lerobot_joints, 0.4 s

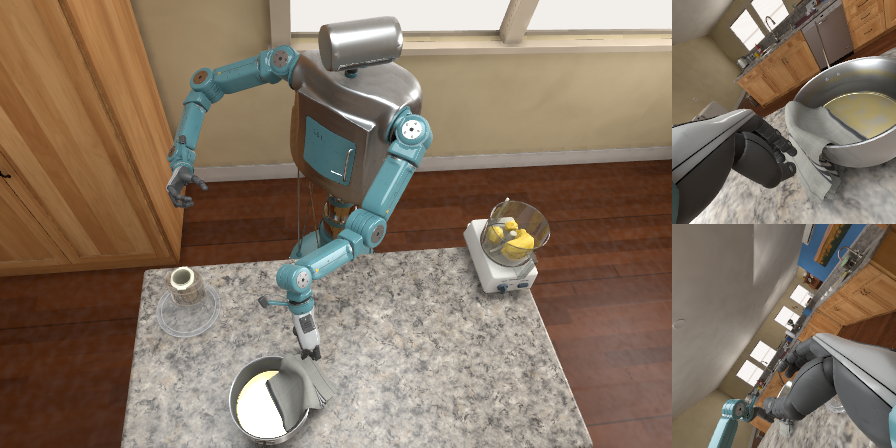R joints 51 55 -67 90 21 31 142, 530 -162 259, -3 98 21, 100 4 0, 44, tips 15 18 124, 21 76 125, 4 77 125. L joints 57 8 -16 55 -20 -90 71, 643 342 109, 9 3 -100, -38 -92 -7, 8, tips 12 -36 123, 24 -57 127, 2 -61 126. Torso joints 414. Camera 975 607 1289, -49 -31 -81, -61 79 7
{"right_j1.pos": 50.8, "right_j2.pos": 55.4, "right_j3.pos": -66.9, "right_j4.pos": 89.9, "right_j5.pos": 21.4, "right_j6.pos": 31.4, "right_j7.pos": 142.3, "right_grip.pos": 45, "right_thumb_x.pos": 15.3, "right_thumb_y.pos": 17.6, "right_thumb_z.pos": 124.1, "right_index_x.pos": 21.1, "right_index_y.pos": 75.9, "right_index_z.pos": 125.5, "right_middle_x.pos": 4.1, "right_middle_y.pos": 76.6, "right_middle_z.pos": 125.2, "left_j1.pos": 56.7, "left_j2.pos": 8.2, "left_j3.pos": -15.6, "left_j4.pos": 55.3, "left_j5.pos": -20.2, "left_j6.pos": -90.3, "left_j7.pos": 71.2, "left_grip.pos": 9, "left_thumb_x.pos": 12.4, "left_thumb_y.pos": -35.7, "left_thumb_z.pos": 122.6, "left_index_x.pos": 23.9, "left_index_y.pos": -56.9, "left_index_z.pos": 127.5, "left_middle_x.pos": 1.8, "left_middle_y.pos": -60.9, "left_middle_z.pos": 126.4, "t1.pos": 413.8}

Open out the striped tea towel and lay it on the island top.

{"right_j1.pos": 50.9, "right_j2.pos": 55.4, "right_j3.pos": -66.9, "right_j4.pos": 89.9, "right_j5.pos": 21.4, "right_j6.pos": 31.4, "right_j7.pos": 142.3, "right_grip.pos": 46, "right_thumb_x.pos": 14.6, "right_thumb_y.pos": 17.6, "right_thumb_z.pos": 123.8, "right_index_x.pos": 21.0, "right_index_y.pos": 75.7, "right_index_z.pos": 125.2, "right_middle_x.pos": 4.1, "right_middle_y.pos": 75.8, "right_middle_z.pos": 125.4, "left_j1.pos": 53.8, "left_j2.pos": 8.7, "left_j3.pos": -17.4, "left_j4.pos": 51.2, "left_j5.pos": -19.8, "left_j6.pos": -83.4, "left_j7.pos": 68.3, "left_grip.pos": 30, "left_thumb_x.pos": 14.0, "left_thumb_y.pos": -24.9, "left_thumb_z.pos": 124.0, "left_index_x.pos": 22.9, "left_index_y.pos": -68.8, "left_index_z.pos": 125.6, "left_middle_x.pos": 2.8, "left_middle_y.pos": -68.9, "left_middle_z.pos": 125.5, "t1.pos": 413.8}
